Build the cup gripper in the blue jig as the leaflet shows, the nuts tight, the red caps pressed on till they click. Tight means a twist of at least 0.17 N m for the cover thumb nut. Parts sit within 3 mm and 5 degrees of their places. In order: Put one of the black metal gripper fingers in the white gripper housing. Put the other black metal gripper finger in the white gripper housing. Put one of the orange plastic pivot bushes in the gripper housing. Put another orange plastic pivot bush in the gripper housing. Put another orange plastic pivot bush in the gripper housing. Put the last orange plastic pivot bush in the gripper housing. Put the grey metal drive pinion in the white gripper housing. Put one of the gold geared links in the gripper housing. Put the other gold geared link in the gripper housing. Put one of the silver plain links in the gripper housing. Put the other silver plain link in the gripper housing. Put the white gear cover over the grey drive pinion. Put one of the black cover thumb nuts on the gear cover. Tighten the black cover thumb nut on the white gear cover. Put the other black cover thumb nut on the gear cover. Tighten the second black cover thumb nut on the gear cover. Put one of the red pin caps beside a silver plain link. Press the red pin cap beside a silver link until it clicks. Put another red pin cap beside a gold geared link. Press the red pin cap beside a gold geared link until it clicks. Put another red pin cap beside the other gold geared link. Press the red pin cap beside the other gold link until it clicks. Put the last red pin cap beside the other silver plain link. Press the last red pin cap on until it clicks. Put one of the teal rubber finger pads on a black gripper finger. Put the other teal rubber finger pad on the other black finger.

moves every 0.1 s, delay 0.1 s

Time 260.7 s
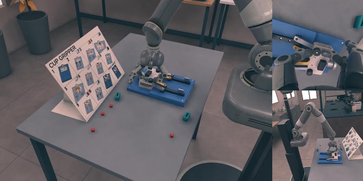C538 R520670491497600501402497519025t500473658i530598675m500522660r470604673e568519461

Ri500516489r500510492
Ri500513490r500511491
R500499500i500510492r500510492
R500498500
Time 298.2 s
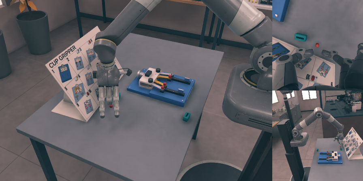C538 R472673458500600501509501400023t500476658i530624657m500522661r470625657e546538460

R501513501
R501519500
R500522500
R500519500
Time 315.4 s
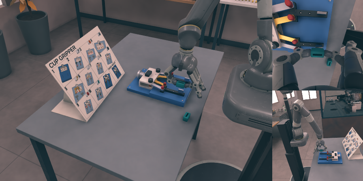C538 R556666473500600501591500458034t500469658i530602674m500527660r470599675e601509466

R500506500
R499502500
hold
hold
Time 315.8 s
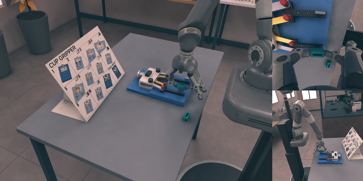C538 R556668473501600500591500458034t500469658i530602674m500527660r470599675e599510468

R500502500
R501504500
R500505500
R500505500
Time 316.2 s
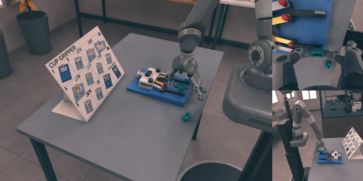C538 R556669473501600500591499458034t500469658i530602674m500527660r470599675e598511469

R500507500
R500508500
R500508500
R500506500
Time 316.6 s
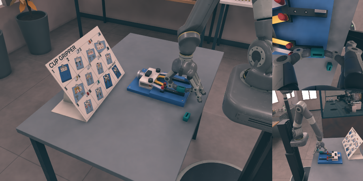C538 R556672473501600500591499458034t500469658i530602674m500527660r470599675e595512471

R500503500
hold
hold
R500501500t500503499i500503498m500495498r500499500
Rt500501500i500501500m500499500r500499500
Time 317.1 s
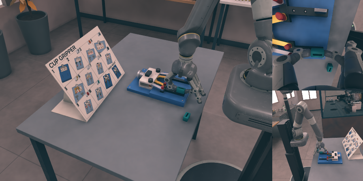C538 R556674473501600500591499458034t500469658i530602674m500527660r470599675e594513471

R500501500t500498500m500501500r500501500
Rt500497500i500501499m500502500r500501500
Rt500496500m500503499
R500499500t500495501i500507496m500505500r500507496
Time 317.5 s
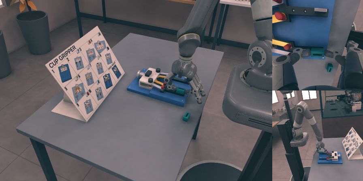C538 R556674473501600500591499458038t500468658i530602674m500529660r470599675e593513472

R500494500t500496500i500515490r500514491
R501489500t500498500m500503500r500515490
R500484499500501501500i500510493r500515490
R499482498500502500500i500508493r500513490
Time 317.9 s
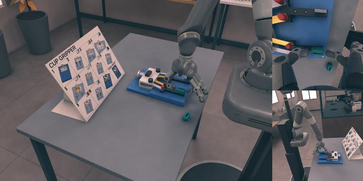C538 R556672473501600500591500458047t500463658i530613666m500534660r470611668e596512470

R495486495500505500500i500507494
R492493491501511499500i500505496r500505495
R489498488502519498500
R487500485502526497500i500505496
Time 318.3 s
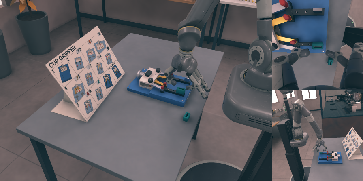C538 R555666471501600501586500450047t500463658i530620662m500534660r470623658e598508465

R486502483502533497500r500501499
R485503482502537496500
R485504482502540495500i500502498
R485505483501541495500
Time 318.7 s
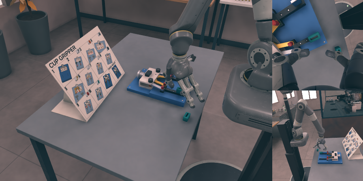C538 R549666464507600503553499415047t500463658i530623659m500535660r470624657e588509460

R485505484500541495500i500503497
R486505484499540495500
R486505484498536496500
R487506485498531496500
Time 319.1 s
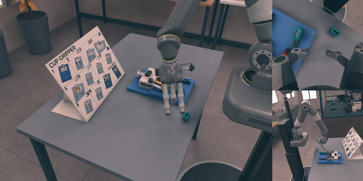C538 R543668456515599496492498400047t500463658i530622659m500535660r470624657e578513460

R489506487498525497500
R491506490498518499500
R495507493499510500500
R497507496499504500500
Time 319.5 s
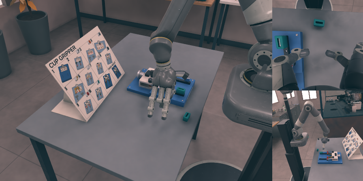C538 R537672449516598487452497412047t500463658i530622659m500535660r470624657e572517461

R498504498
hold
hold
B499500500
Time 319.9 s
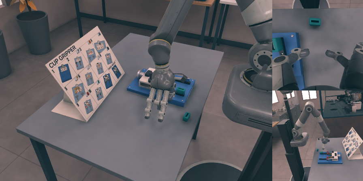C538 R537673449516598486450496413047t500463658i530622659m500535660r470624657e571518462

B490500500
B475500500
B462500500
B455500500
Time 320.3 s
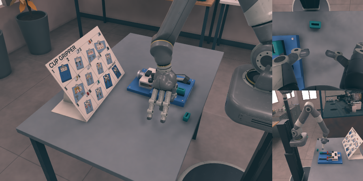C538 R541673447517598486450496413047t500463658i530622659m500535660r470624657e576518460

B457500500
B467500500
B482500500
hold
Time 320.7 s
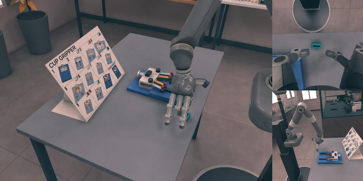C538 R558673439516598486450496413047t500463658i530622659m500535660r470624657e592518453

hold
hold
hold
hold
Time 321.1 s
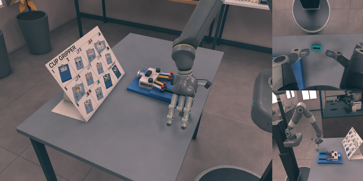C538 R559673439516598486450496413047t500463658i530622659m500535660r470624657e593518452

hold
R500500500500503500500t500504500i500502498m500495500
R500499500501507501500
R501499501502513501500m500495500
